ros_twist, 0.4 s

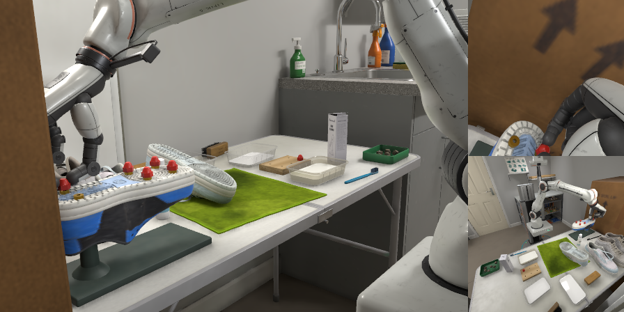R 549 450 857, -1 2 -100, 14 99 2, 2, tips 24 49 154, 26 82 157, 9 62 96, -14 58 86, -30 57 78. Base. Camera -112 767 1072, 66 -71 -24, -74 -67 -3

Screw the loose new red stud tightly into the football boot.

twist: {linear: {x: 0.000, y: -0.004, z: 0.000}, angular: {x: 0.00, y: -0.01, z: -1.05}}
gripper: {position: 0.000}
thumb: {thumb_x: 0.000, thumb_y: 0.000, thumb_z: 0.000}
index: {index_x: 0.000, index_y: 0.000, index_z: 0.000}
middle: {middle_x: 0.000, middle_y: 0.000, middle_z: 0.000}
ring: {ring_x: 0.000, ring_y: 0.000, ring_z: 0.000}
little: {little_x: 0.001, little_y: 0.000, little_z: 0.003}
cmd_vel: {linear: {x: 0.000, y: 0.000}, angular: {z: 0.000}}
